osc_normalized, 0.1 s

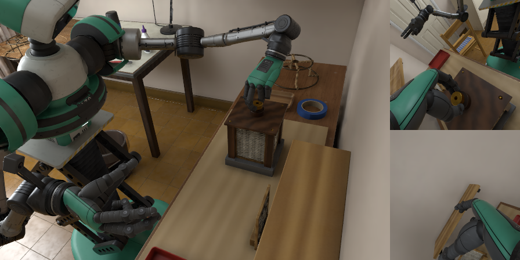R 509 -256 1144, 66 74 9, 75 -65 -10, 96, tips 15 -12 123, 23 106 124, 6 106 125, -10 40 67, -22 39 60. L 582 219 1026, 1 -1 -100, 38 93 0, 26, tips 15 -25 124, 24 -65 125, 7 -67 125, -10 -42 57, -22 -41 52. Base. Camera 771 -498 1533, -39 67 -63, 90 43 -10

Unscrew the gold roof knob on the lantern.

[0.000, 0.000, 0.000, 0.000, 0.000, 0.000, -1.00, 0.000, 0.000, 0.000, 0.000, 0.000, 0.000, 0.000, 0.000, 0.000, 0.000, 0.000, 0.000, 0.000, 0.000, 0.000, 0.002, 0.006, 0.001, 0.000, 0.000, 0.319, 0.78, 0.000, 0.000, 0.000, 0.000, 0.000, 0.000, 0.000, 0.000, 0.000, 0.000, 0.000, 0.000, 0.000, 0.000, 0.000, 0.000, 0.000, 0.000]
